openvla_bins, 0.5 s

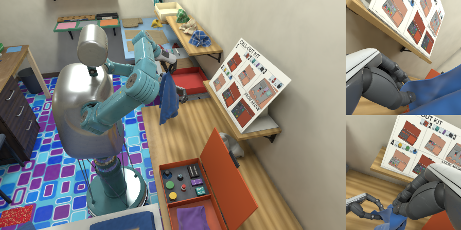R -19 -222 1073, 1 51 86, 100 2 -3, 0, tips 14 39 125, 21 46 124, 4 47 125. L 39 -85 1233, -2 72 -70, -100 -1 1, 12, tips 15 -33 125, 21 -60 126, 4 -60 125. Base. Camera 1012, 0 -75 -66

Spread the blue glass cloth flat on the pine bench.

128 128 128 128 128 128 0 128 128 128 128 128 128 128 128 128 124 120 134 128 128 128 31 128 128 128 128 128 128 128 128 128 128 128 128
